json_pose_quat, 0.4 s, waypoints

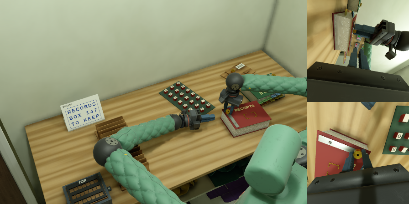R 549 -473 89, 0 0 -100, 98 22 0, 23. L 569 -362 103, -56 -83 0, 1 0 100, 7. Base. Camera -101 680 1388, 52 -49 -70, -68 -73 -1
{"right": {"position": [0.549, -0.473, 0.089], "rotation": [0.002, -0.625, -0.781, -0.001], "gripper": 0.023}, "left": {"position": [0.569, -0.362, 0.103], "rotation": [0.676, 0.676, -0.203, -0.209], "gripper": 0.007}, "base": [0.000, 0.000, 0.000]}

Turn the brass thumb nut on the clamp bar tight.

{"right": {"rotation": [0.002, -0.816, -0.578, -0.001], "gripper": 0.000}, "left": {"position": [0.569, -0.362, 0.102], "rotation": [0.675, 0.678, -0.205, -0.208], "gripper": 0.008}}
